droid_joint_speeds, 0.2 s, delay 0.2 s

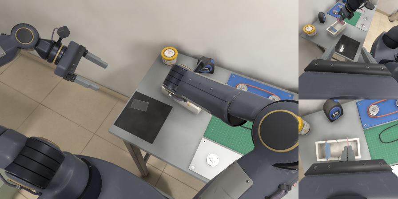R joints 0 44 35 105 97 -56 92, 524 -63 75, 48 -9 -87, -19 -98 0, 1. L joints 97 43 107 116 -16 59 125, 366 206 212, 22 -76 -61, -93 -35 10, 85. Torso joints 450. Camera 101 -177 751, 41 31 -86, 48 -87 -9

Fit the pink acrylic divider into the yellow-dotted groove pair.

[-0.05, 0.00, -0.06, 0.12, -0.24, 0.04, 0.27, 1.00, 0.00, 0.00, 0.00, 0.00, 0.00, 0.00, 0.00, 0.23, 0.000]
